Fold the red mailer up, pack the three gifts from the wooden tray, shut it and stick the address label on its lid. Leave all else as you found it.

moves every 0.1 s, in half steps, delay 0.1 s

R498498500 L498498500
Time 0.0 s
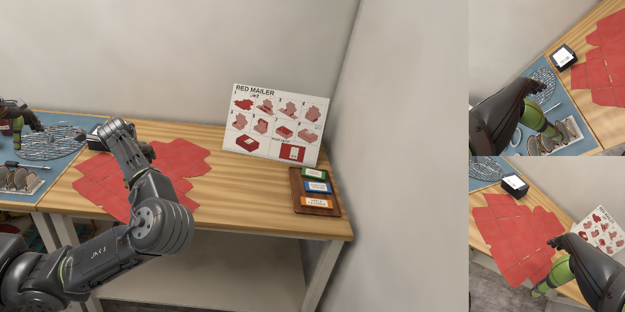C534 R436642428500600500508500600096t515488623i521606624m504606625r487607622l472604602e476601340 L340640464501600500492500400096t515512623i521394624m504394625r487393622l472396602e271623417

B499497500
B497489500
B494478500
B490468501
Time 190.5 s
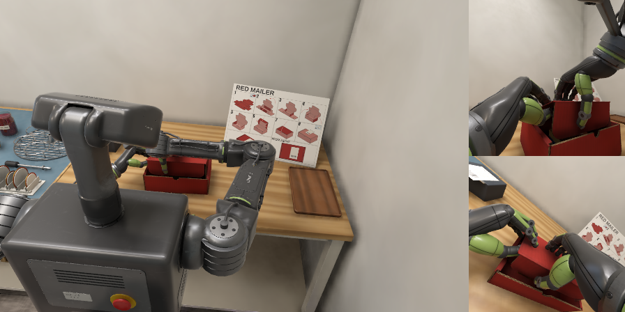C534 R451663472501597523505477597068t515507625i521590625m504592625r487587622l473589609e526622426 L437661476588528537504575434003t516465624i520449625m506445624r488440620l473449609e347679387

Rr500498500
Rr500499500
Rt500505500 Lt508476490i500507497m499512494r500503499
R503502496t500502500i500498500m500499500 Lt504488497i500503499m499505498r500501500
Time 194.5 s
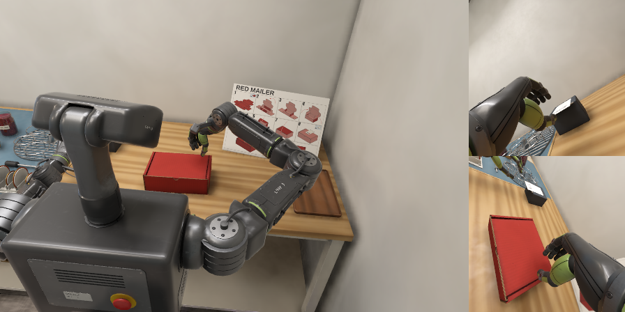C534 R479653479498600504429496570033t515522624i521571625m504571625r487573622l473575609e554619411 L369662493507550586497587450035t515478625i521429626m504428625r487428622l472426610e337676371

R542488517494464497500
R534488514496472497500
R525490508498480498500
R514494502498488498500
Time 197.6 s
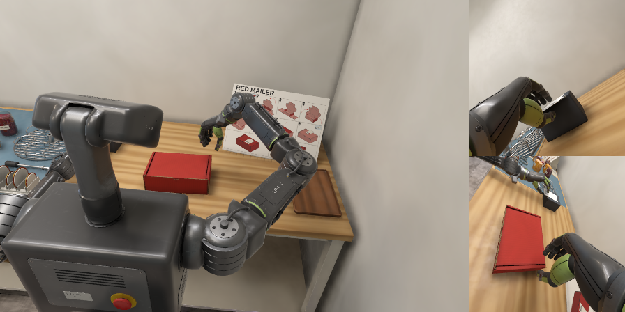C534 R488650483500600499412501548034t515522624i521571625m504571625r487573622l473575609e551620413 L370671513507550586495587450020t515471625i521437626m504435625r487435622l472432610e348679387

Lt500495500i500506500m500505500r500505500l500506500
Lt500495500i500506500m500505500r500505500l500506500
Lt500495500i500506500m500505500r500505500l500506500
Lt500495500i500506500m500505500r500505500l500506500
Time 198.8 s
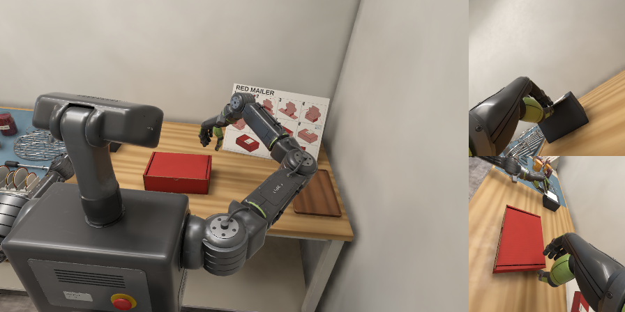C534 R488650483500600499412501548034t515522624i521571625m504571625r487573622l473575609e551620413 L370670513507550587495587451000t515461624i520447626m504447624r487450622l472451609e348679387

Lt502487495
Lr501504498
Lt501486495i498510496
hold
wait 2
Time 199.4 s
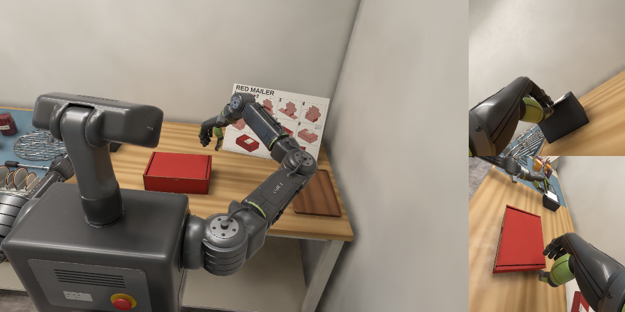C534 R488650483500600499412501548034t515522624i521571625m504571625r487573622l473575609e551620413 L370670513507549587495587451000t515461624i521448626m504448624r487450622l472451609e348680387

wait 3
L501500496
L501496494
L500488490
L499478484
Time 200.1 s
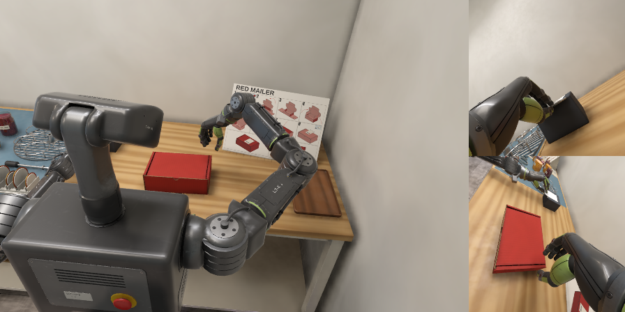C534 R488650483500600499412501548034t515522624i521571625m504571625r487573622l473575609e551620413 L370669513507550587495587451000t515460624i521447626m504448624r487450622l472451609e347679387

L500468476
L499462469t501489496m500502498
L498458473
L498452475
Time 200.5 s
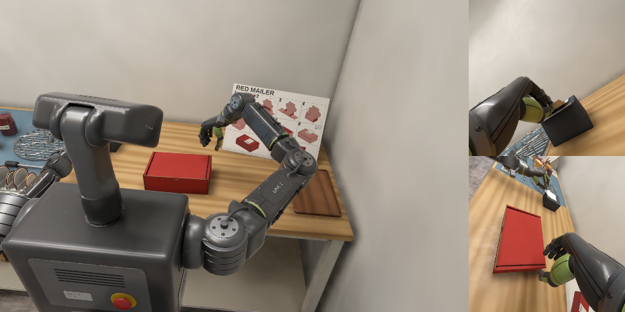C534 R488650482500600499412501548034t515522624i521571625m504571625r487573622l473575609e551620413 L370664509507550586495587450000t515458623i521448626m504447624r488453621l472451609e342676385

L498444475m501504498e459458493
L499438471
R501498496 L497432467
L498434463
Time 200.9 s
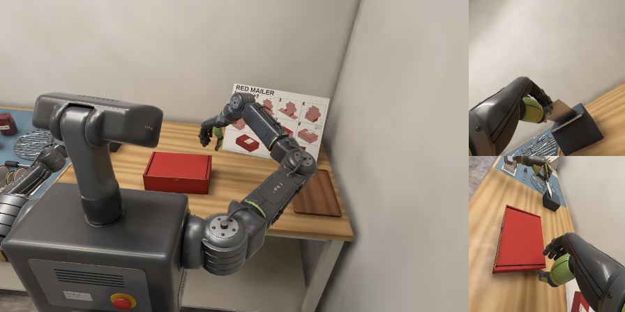C534 R488650483500600499412501548034t515522624i521571625m504571625r487573622l473575609e551620413 L369652504507550586495587450000t515459623i521448626m504447624r488454620l472451609e334668383

L499448469
L500464478
L500480488
hold
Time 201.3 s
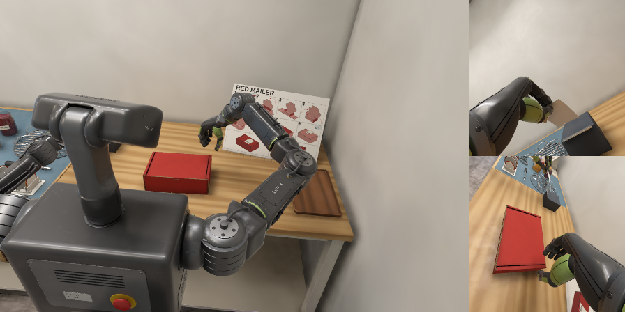C534 R488650483500600499412501548034t515522624i521571625m504571625r487573622l473575609e551620413 L369641498507550586495587450000t515459623i521448626m504447624r488454620l472451609e328660380

hold
L517498495
L540498489
L570496481500498498500
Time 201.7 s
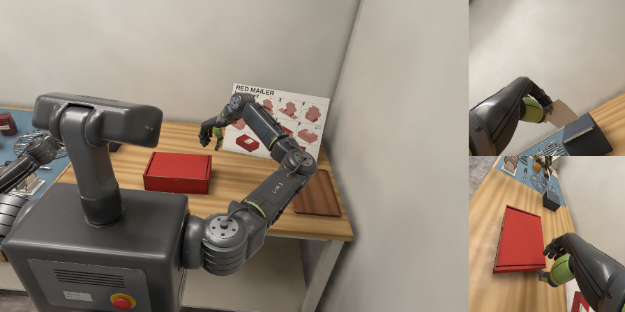C534 R488650483500600499412501548034t515522624i521571625m504571625r487573622l473575609e551620413 L370641497507550586495587450000t515459623i521448626m504447624r488454620l472451609e328660380

L591494475e539536533
L602496473500498500500t501491497m500505498e548540541
L604496473e559544545
L606496471502498500500e569546548
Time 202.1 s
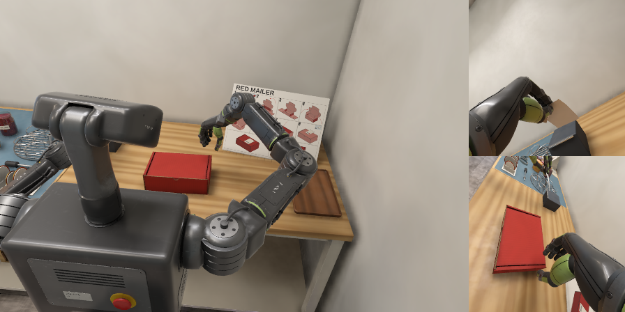C534 R488650483500600499412501548034t515522624i521571625m504571625r487573622l473575609e551620413 L388640493506550586496587450000t515459623i521448626m504447624r488454620l472451609e336667387

Re500494500 L606494471502498500500e577544548
L606496471500498500500e585540547
L604496473500498500500e592534542
L604496473500498500500e595532538
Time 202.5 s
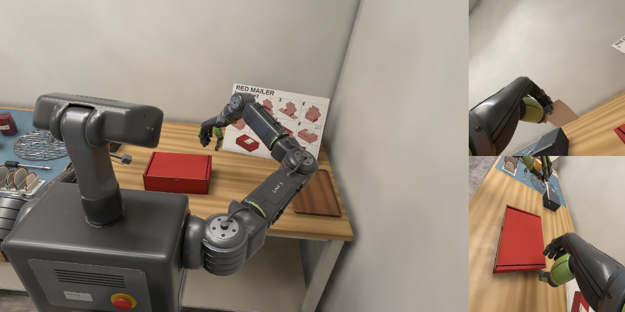C534 R488650483500600499412501548034t515522624i521571625m504571625r487573622l473575609e552619413 L411640487505550586497587450000t515459624i521449626m504447624r488454620l472451609e352677397

L604498473500498500500e600526533
L604498473500498500500e601520527
L602496471e600514523
L602496471500498498500e588500529
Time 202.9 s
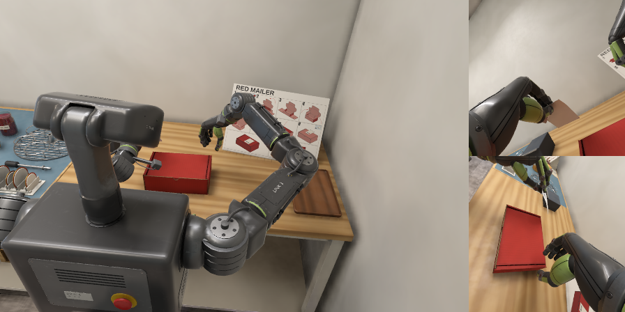C534 R489650483500600499412501548034t515522624i521571625m504571625r487573622l473575609e552619413 L434640482503550586498586450000t515459624i521449626m504447624r488454620l472451609e374683404

L602498473e580486532
L595502476502498500500e578488519
L583510478e574496505
R494500497 L558524483500498500500i500508497m500505497r500499500e546506494
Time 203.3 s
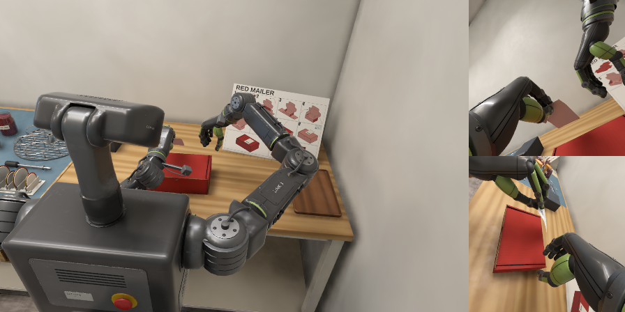C534 R489650483500600499412501548034t515522624i521571625m504571625r487573622l473575609e552619413 L456641477502550587499587450000t515459624i521449626m504447624r488454620l472451609e393682409

R486500498 L530538491
R462506498 L510548491
R440514498502498500500 L500548490
R425524497 L496542485
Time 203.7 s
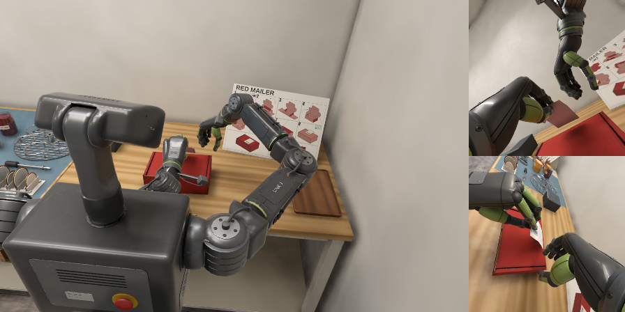C534 R485651483500600499412500548034t515522624i521571625m504571625r487573622l473575609e550620414 L465648474501550587499587450000t515459624i522449626m504448624r488453620l472451609e398684407

R425530497 L497536481
R436538495 L499534480
R450542496e480512511 L499532480
R466540496 L499532482
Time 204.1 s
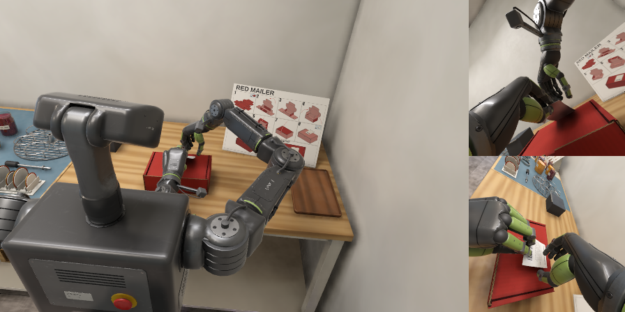C534 R470658482500600500412500548034t515522624i521571625m504571625r487573622l473575609e543623418 L465657471501550587499587450000t515459624i522449626m504448624r488453620l472451609e396688401

R478536496 L498530486e486506489
R488532498 L498524489
R494528499 L497518491
R498520498 L499510496
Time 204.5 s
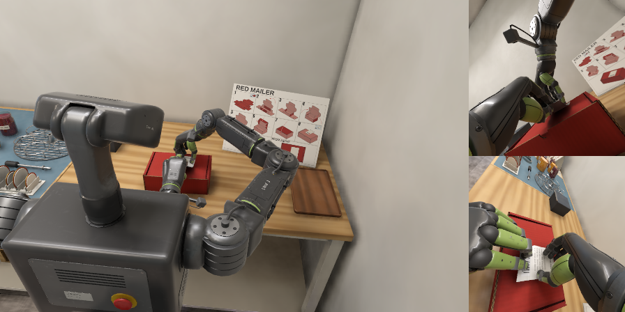C534 R465666482500600500412500548034t515522624i521571625m504571625r487573622l473575609e541625420 L465664468501550587499587450000t515459624i522449626m504448624r488453621l472451609e394690399

R500518498t499501500 L498502498500502498500t499489496i498507497
R500516498m500501500 Lt499488496i498506498
Rt499502500 Lm500502499r501503498
Rt498502500
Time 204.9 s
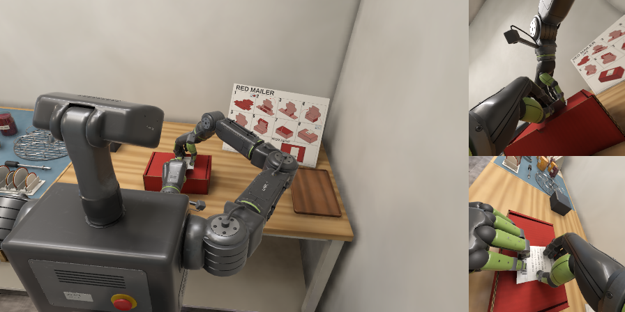C534 R465668482500600500412499548036t516520625i521571625m504571625r487573622l473575609e541626420 L465666467502550587499587450000t516461624i521450626m504449623r487450622l472451609e393690398

Lt499487496i500506498
Rt498503500m501501501 Lt500490497i500505498r500502499
Lt500497499i500501500m500501500r500501500
Lt500501500i500499500m500499500r500499500l500499500
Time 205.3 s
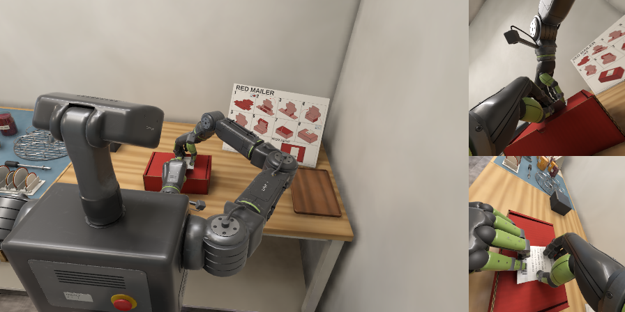C534 R465668482500600500412500548036t516520625i521571625m504571625r487573622l473575609e541626420 L465666467502550587499587450000t515461625i521450626m504449623r488450621l472451609e393690398

Rm500502501 Lt500503500i500493502m500496500r500496500l500496500
Rt498504499 Lt500504499i500493501m500494500r500494500l499495500
Rt497504499 Lt500516499i499480500m500482501r500481500l499481501
Lt499519499i500482499m500485502l499484501
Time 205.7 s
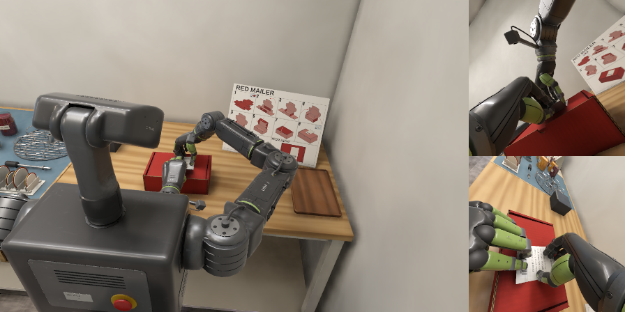C534 R465668482500600500412500548036t516521625i521571625m504571625r487573622l473575609e541626420 L465665467502550587500587450004t516465625i521447626m504446623r488447621l472448609e393690398

Lt499517499i500486498m500489502r500488500l501485500
Lt498513499m500496501r500495500l501492499
Rt497505500 Lt498512500i500499500
Rm500503502 Lt498512499
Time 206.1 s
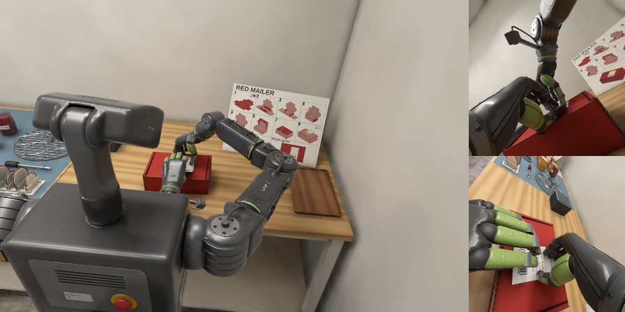C534 R465668482499600500412499548035t515521624i521571625m504571625r487573622l473575609e541627420 L465665468502549587500587451030t516476623i521430625m504431625r488431621l472429609e393690398

Lt498513500
L499506494t497514500m500499500
L499506492
Rt497505499m499503501 L497504491t497514501
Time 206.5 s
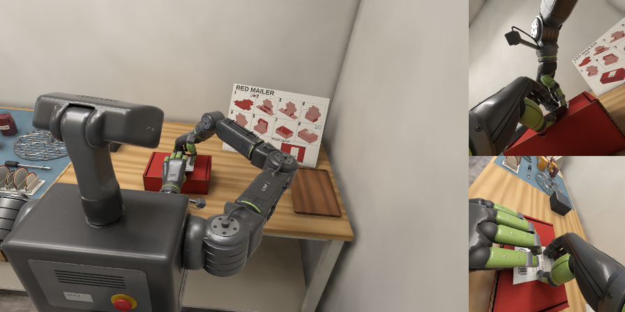C534 R465668482499600500412499548035t515521625i521571625m504571625r487573622l473575609e541627420 L465664468502550587500587450031t516476623i521430626m504430625r488430621l472427609e393690398

L497502491t497514501
L497500491
L497500491
Rm500503502 L497498491t497508500
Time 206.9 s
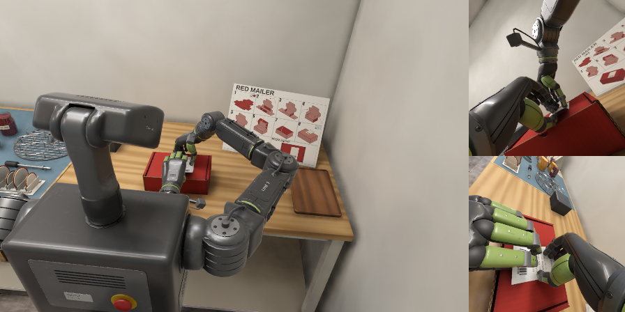C534 R465668482499600500412499548035t515521625i521571625m504572625r487573622l473575609e541627420 L465663467502550587500587450037t516482624i521430626m504429625r488430621l472427609e393690398

L498496489t497507500
L499496492t498505501
Rm500504502 L498496486t499503501
L497494479t500501501
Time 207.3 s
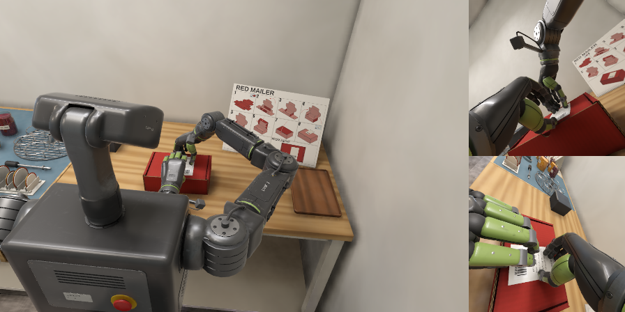C534 R465668482499600501412499548033t514523624i521571625m504571625r487573622l473575609e541627420 L465662465502550587500587450041t513485624i521430626m504429625r488430621l472427609e394690398

Rt500502500 L498494473t500499500
L499492467t500499500
L498494473t501493500
L497496483t502493500
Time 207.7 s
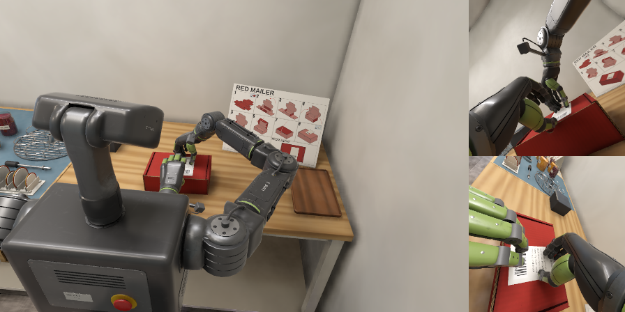C534 R465668482499600501412499548033t514523624i521571625m504571625r487573622l473575609e541627420 L465661460502550587499587450040t513485625i521430626m504429625r488430621l472427609e394692395

Rt501501500m500505502
Lt501497499
Rt501500500
hold
hold
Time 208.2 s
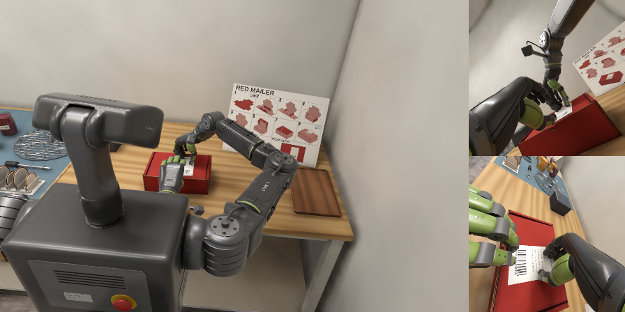C534 R465668482499600501412499548033t514523624i521571625m504571625r487573622l473575609e541627420 L465661458502550587499587450032t515477624i521430626m504429625r488430621l472427609e394692394

Rt501499500 L498498500
Rt502499500 L496498501
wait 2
Rt502499501m500506502
hold
Rt502498501
Rm500506502 L488498498t500501500i500498500m500499500r500498500l500498500e493498505
Rt503497501 L474494496498498500500e481498505
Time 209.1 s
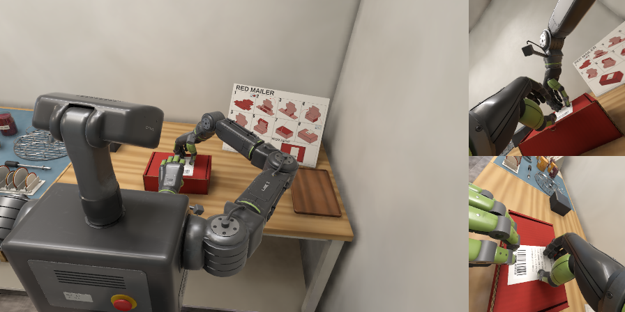C534 R465668482499600501412499548033t514523624i521571625m504571625r487573622l473575609e541627420 L464661458502550587499587450032t515477624i521430626m504429625r488430621l472427609e394692394

L452488494
L429482490496500501500
R501510496t502496500 L411478487494500501500
R501500496m499506501 L405476486e424492491
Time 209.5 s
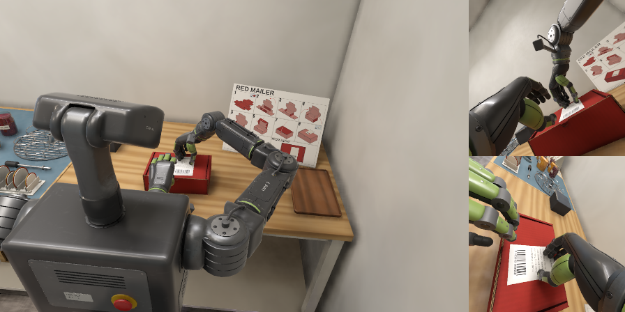C534 R465668482499600501412499548033t515523624i521571625m504572625r487573622l473575609e541627420 L455659456501551586499586449035t515478624i521428626m504429625r488428621l472425609e386692394

R500492490 L408478492496498499500t500508500i500493500m500492500r500493500l500493500e420486493
R497484481t499500500 L413480501494498501500e422480491
R498486473t499502500m500500501 L416484514494498501500r500494500e422472493
R499498471m500496499 L421490533494498501500e419464498
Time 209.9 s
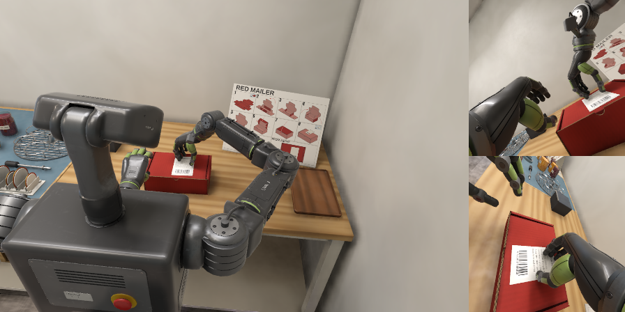C534 R465667481500600500412500548040t516520624i521571625m504577626r487573622l473575609e542626419 L435654455501555584500584445046t515483624i521423626m503423625r488423621l472420609e369689392

R500512478m500495499 L419490549492500501500e415454500
R498518486 L410486552492500501500e410444495
R499512492t499500500 L412482540492498501500e415442490
R499500494 L427482526494498499500
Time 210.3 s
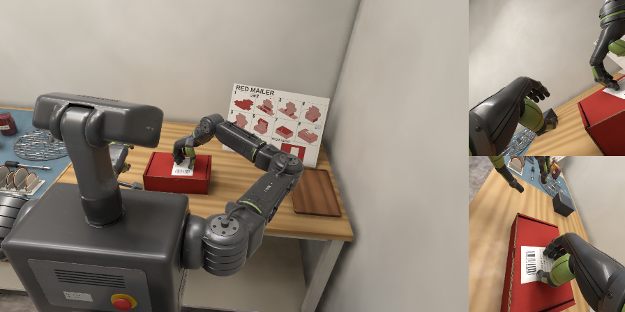C534 R465668476500600500412499548036t516521624i521571625m503573625r487573622l473575609e545626418 L417652464501559580499580441050t515486624i521421626m503421625r487420621l472419609e350679391

R502492490m501499500 L451486514
R501484484 L477494504498500500500
R502484478 L494498499
R501494470
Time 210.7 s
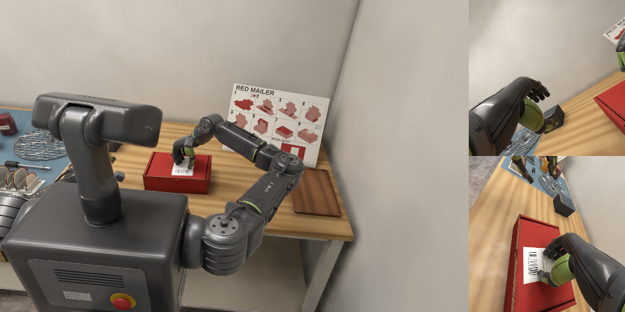C534 R464667474500600500412500548035t514521624i521571625m504572625r487573622l473575609e545626417 L405650468501562578500578438050t515486624i521421626m503421625r487420621l472418609e340671388

R500508474 L502498498
R501518484
R501518494
R501512504
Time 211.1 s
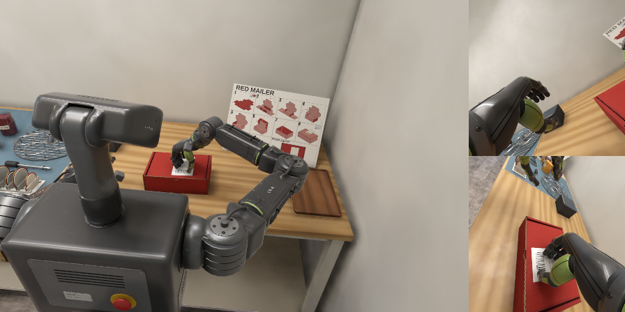C534 R464668470500600500412500548035t514521624i521571625m504571625r487573622l473575609e548626415 L405650468501562578500578438050t515486624i521421626m503421625r487420621l472418609e340671388

R502512514m499501500
R501512529t500501500m499501501
R503512539t498503500m499502501
R503512543i500501500m500502501
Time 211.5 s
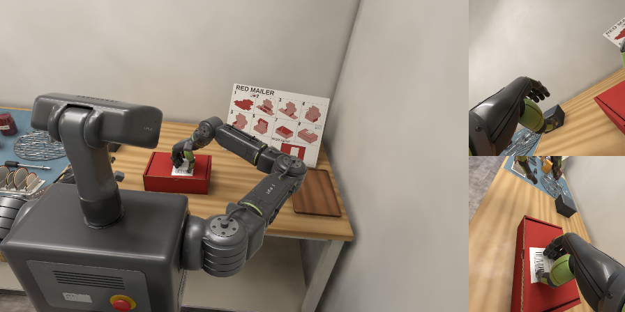C534 R464668472500600500412500548036t517519625i521571625m504571625r487573622l473575609e546627417 L405649468500562579500579438050t515486624i521421626m503421625r487420621l472418609e340671388

R505512543t497504500
R505514541t496504499
R505514539m500503501e475502514
R504514537e480500509
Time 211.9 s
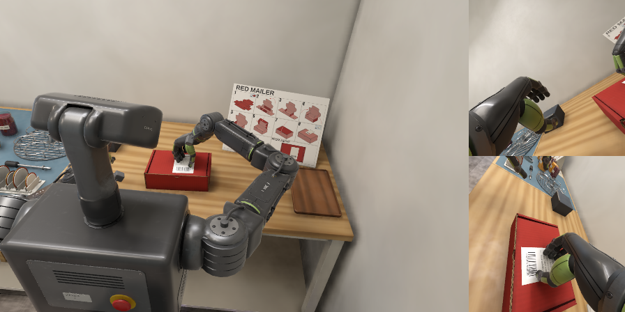C534 R464668481500600500412500548036t517520625i521572625m504571625r487573622l473575609e541627419 L405650468500562579500579438050t515486624i521421626m503421625r487420621l472418609e340671388

R505514529t496504500
R503512517
Rm499503502
R503514505
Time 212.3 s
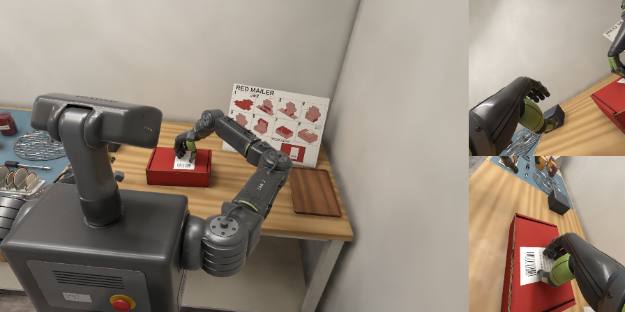C534 R464668486499600500412500548034t516523624i521572625m504571625r487573622l473575609e537627421 L405650468500562579500579438050t515486624i521421626m503421625r487420621l472418609e340671388

R504514503t497502500
Rt497501500m500504502
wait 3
L504500501
Rt497500499
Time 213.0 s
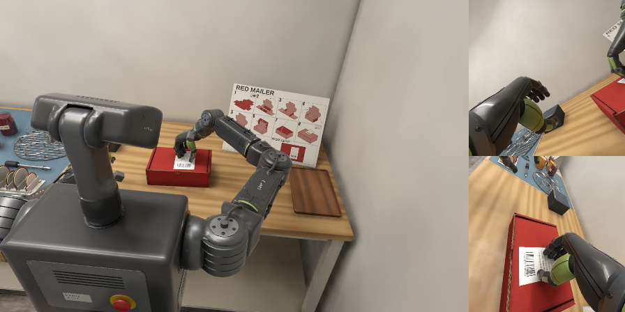C534 R464668487499600500412499548033t515523625i521572625m504571625r487573622l473575609e537627421 L405650468500562579500579438050t515486624i521421626m503421625r487420621l472418609e340671388

Rm500505501
Rm500505502
Rt498499500
R504512501
R504504501
R504492501m499506502
R506472499t500499500
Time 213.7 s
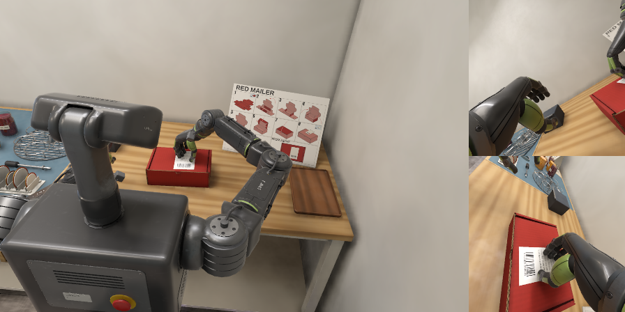C534 R464668487499600500412499548034t513522624i521572625m504571625r487573622l473575609e537627421 L405650468500562579500579438050t515486624i521421626m503421625r487420621l472418609e340672388

R511452494500502500500t502493500i500506500m499509500r500506500l500506500
R529446485500504500500t502492500i500507500m500505499r500507500l500507500
R549448476500508500500i500506500m501502498
R566456469500512500500m501499499 L502498498
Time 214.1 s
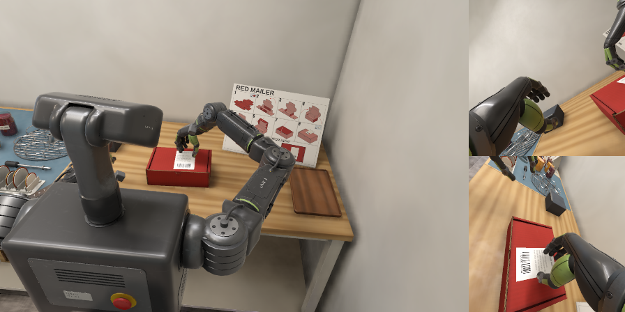C534 R467660486500600500413500549046t514517624i521576625m503581626r487577622l473580609e540623420 L405650468501562578500578438050t515486624i521421626m503421625r487420621l472418609e340672388

R577460466500514500500e562480460
R581462465500516500500e563478454
R581462465500516500500
R581462465500514500500
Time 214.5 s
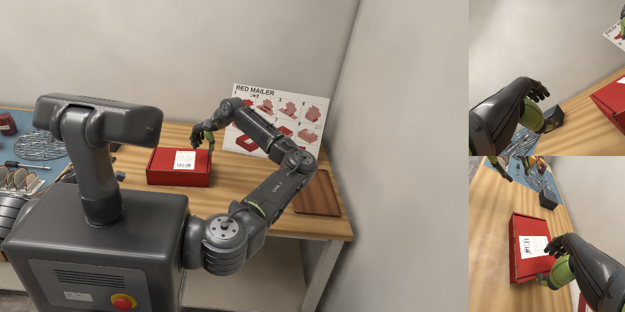C534 R483652479500600501418500558050t515514624i521579625m504580625r487580621l473582609e553619411 L405650468501562578500578438050t515486624i521421626m503421625r487420621l472418609e340672388

R581462467498514500500
R579462467498514500500
R572466468500514500500
R555472475500512500500
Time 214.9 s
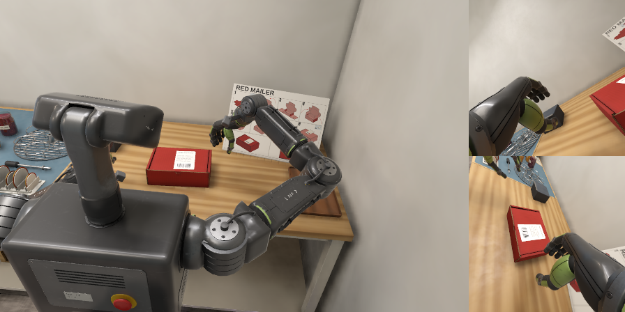C534 R501644472500600500425500567050t515514624i521579625m504580625r487580621l473582609e564617400 L406650468500562578500578438050t515486624i521421626m503421625r487420621l472418609e340672388

R537482484
R518490491498502500500
hold
hold
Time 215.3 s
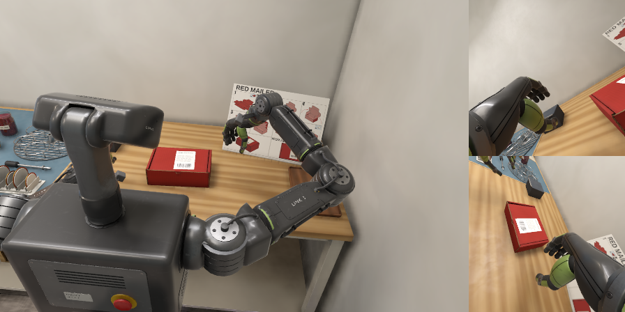C534 R510640469500600500429500571050t515514624i521579625m504580625r487580621l473582609e569616394 L406650468500562578500578438050t515486624i521421626m503421625r487420621l472418609e340672388

hold
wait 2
R496498499
hold
hold
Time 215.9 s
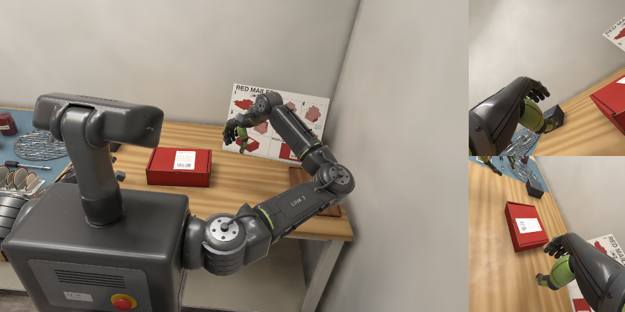C534 R510640469500600500429500571050t515514624i521579625m504580625r487580621l473582609e569616394 L406650468500562578500578438050t515486624i521421626m503421625r487420621l472418609e340672388

hold
hold
hold
hold
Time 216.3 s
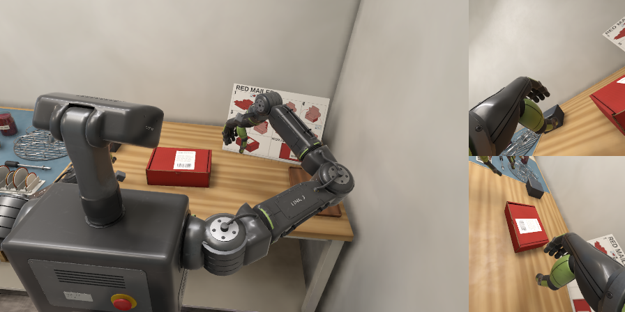C534 R509640469500600500429500571050t515514624i521579625m504580625r487580621l473582609e569616395 L406650468500562578500578438050t515486624i521421626m503421625r487420621l472418609e340672388

hold
hold
hold
hold
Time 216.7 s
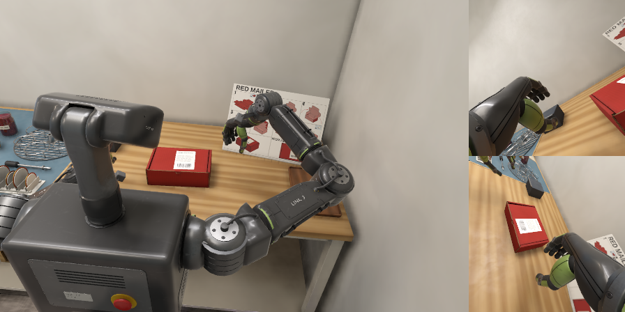C534 R510640469500600500429500571050t515514624i521579625m504580625r487580621l473582609e569616394 L406650468500562578500578438050t515486624i521421626m503421625r487420621l472418609e340672388

done
